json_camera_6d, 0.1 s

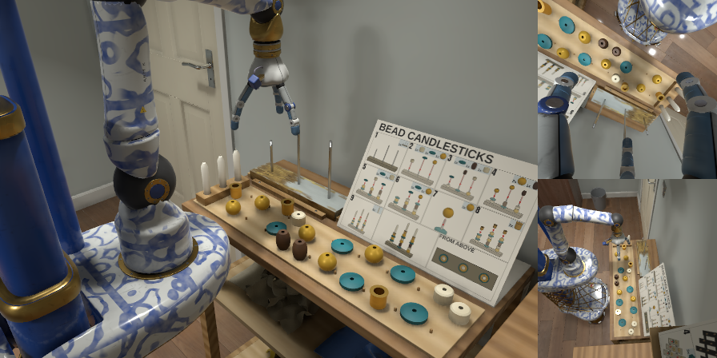R 2 -135 1030, 4 88 47, -67 -33 66, 142, tips 0 -82 147, 71 41 147, -71 41 147. Base. Camera 688, -4 -88 -47
{"arm": {"position": [0.002, -0.135, 1.030], "rotation": [-0.737, 0.343, -0.582, -0.675, -0.327, 0.662], "gripper": 0.142, "thumb": [0.000, -0.082, 0.147], "index": [0.071, 0.041, 0.147], "middle": [-0.071, 0.041, 0.147]}, "base": [0.000, 0.000, 0.000]}

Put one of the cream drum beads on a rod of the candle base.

{"arm": {"position": [0.006, -0.125, 1.037], "rotation": [-0.740, 0.341, -0.580, -0.672, -0.328, 0.664], "gripper": 0.131, "thumb": [0.000, -0.072, 0.147], "index": [0.062, 0.036, 0.147], "middle": [-0.062, 0.036, 0.147]}, "base": [0.000, 0.000, 0.000]}
